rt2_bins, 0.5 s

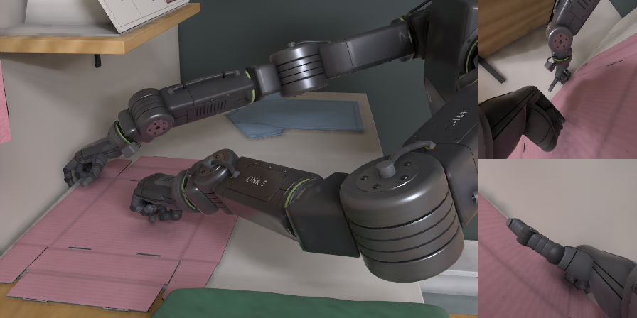R 748 7 -13, 19 0 -98, 98 -1 19, 26, tips 101 17 41, 12 75 99, 5 36 63, -8 34 56, -18 33 51. L 577 156 14, 40 -22 -89, -78 43 -46, 0, tips 18 -37 68, 14 -41 105, 5 -37 62, -8 -33 56, -19 -32 50. Base. Camera 326 925 429, 13 -92 -37, -99 -14 -1

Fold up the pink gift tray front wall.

0 128 128 128 128 128 128 168 128 128 128 128 128 128 128 128 128 128 128 128 128 128 128 113 125 145 142 157 158 255 128 128 128 129 129 128 128 128 128 128 128 128 128 128 128 128 128 128
